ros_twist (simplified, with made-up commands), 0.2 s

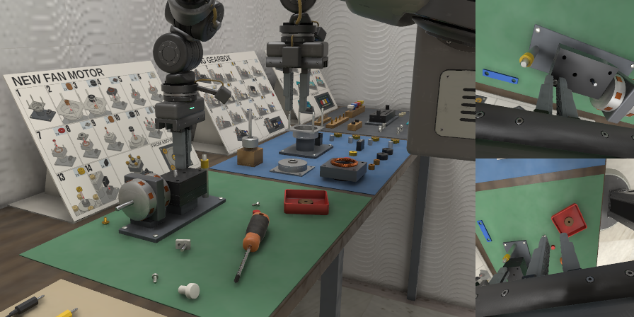R 391 -151 196, 0 0 -100, -100 -7 0, 18. L 570 -13 93, 0 0 -100, -7 100 0, 7. Base. Camera 57 739 345, 45 -85 -26, -89 -46 -1

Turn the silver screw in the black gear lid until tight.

right_twist: {linear: {x: 0.000, y: 0.000, z: 0.000}, angular: {x: 0.00, y: 0.00, z: 0.00}}
right_gripper: {position: 0.018}
left_twist: {linear: {x: -0.002, y: 0.002, z: 0.000}, angular: {x: 0.00, y: -0.01, z: -1.92}}
left_gripper: {position: 0.000}
cmd_vel: {linear: {x: 0.000, y: 0.000}, angular: {z: 0.00}}
